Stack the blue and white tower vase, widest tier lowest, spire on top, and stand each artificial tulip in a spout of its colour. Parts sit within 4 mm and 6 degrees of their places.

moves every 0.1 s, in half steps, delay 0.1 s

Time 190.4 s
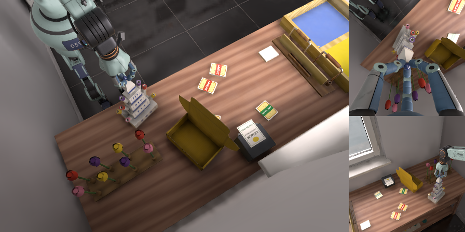C569 R453671355506600501575496434008t500488646i510508646m490507646e398579418

Rt499508496
Rt499508496
R502502501t499508496
R502508501498500499500t499508496
R502516501t499508496
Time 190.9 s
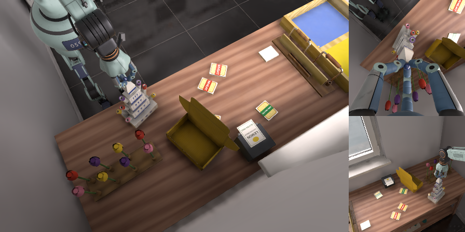C569 R453672355506600501575496434008t500488646i510507646m490507646e398579418

R502520501t499508496
R500520500499500502500t499508496i485491491
R500516500t499508496
R500514500t499508496
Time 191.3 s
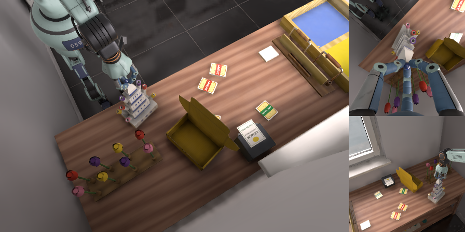C569 R453676355505600500575496434008t500488646i510508646m490507646e399580417

Rt499508496
Rt499508496
Rt499509495i484490489m511496494
Rt498510495i482489488m513495494
Rt499508496i485491491m510496495
Rt500503499i495497498m504499499
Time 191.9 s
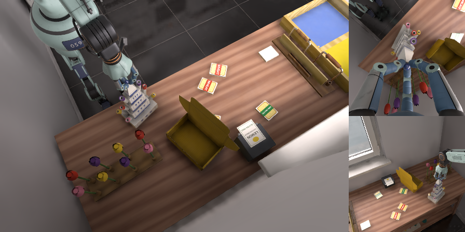C569 R453677355505600500575496434008t500488646i510508646m490506646e399580417

Rt500499500i501501500m499501500
Rt500497500i503502500m497502500
Rt500495500i504502500m495503500
Rt500491500i508504500m491505500
Rt500493500i507503500m493504500
R500500500i505501500m495502500
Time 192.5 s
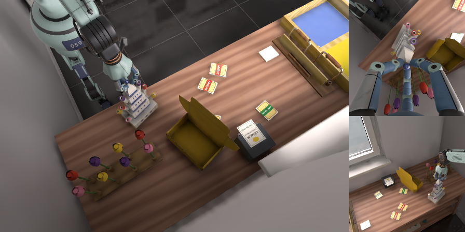C569 R453677355505600500575496434022t500480646i515511646m484510646e399580417

R500498500m498500501
R500488500
R500474500
R497456501
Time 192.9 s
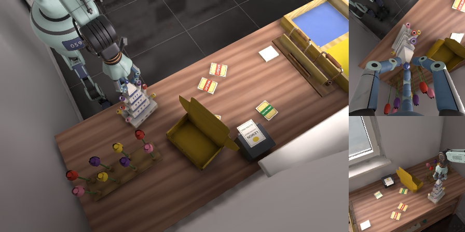C569 R453676355505600500575496434028t500478646i519511646m481511647e399579418

R496442501
R494448498496502499500
R494466494492502498500
R490484486487504496500
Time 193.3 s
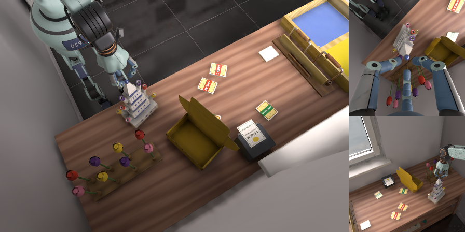C569 R453666355506600499575495434028t500478646i519511646m481511647e396577420

R488500479481508494500
R483516474474510489500
R480526470470510488500
R480538470469508486500
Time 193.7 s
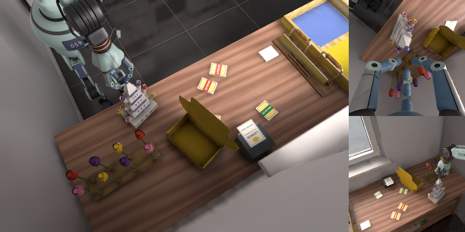C569 R450665350510598485571482432028t500478646i519511646m481511647e393574424

R482548471468508483500
R482552471470508482500
R480554470473506481500
R483542474477504480500
